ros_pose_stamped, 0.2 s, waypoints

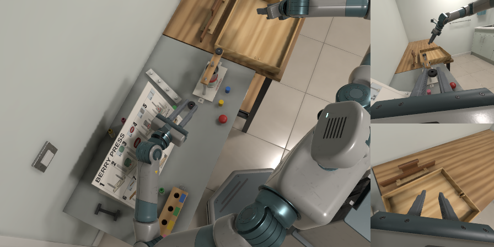R 583 -559 173, 59 -24 -77, -38 -92 0, 42. L 510 17 221, 11 -95 -29, -99 -12 0, 29. Base. Camera 176 431 1434, 23 -27 -93, -75 -66 0
right_pose: {position: {x: 0.5828, y: -0.5592, z: 0.1726}, orientation: {x: 0.922, y: -0.184, z: 0.334, w: 0.066}}
right_gripper: {position: 0.0417}
left_pose: {position: {x: 0.5101, y: 0.0170, z: 0.2211}, orientation: {x: 0.603, y: -0.533, z: 0.444, w: 0.396}}
left_gripper: {position: 0.0287}
base: {forward: 0.0000, left: 0.0000, turn_left: 0.000}

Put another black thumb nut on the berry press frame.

right_pose: {position: {x: 0.5828, y: -0.5593, z: 0.1725}, orientation: {x: 0.922, y: -0.184, z: 0.334, w: 0.065}}
left_pose: {position: {x: 0.5306, y: -0.0484, z: 0.2097}, orientation: {x: 0.603, y: -0.532, z: 0.446, w: 0.393}}
left_gripper: {position: 0.0011}
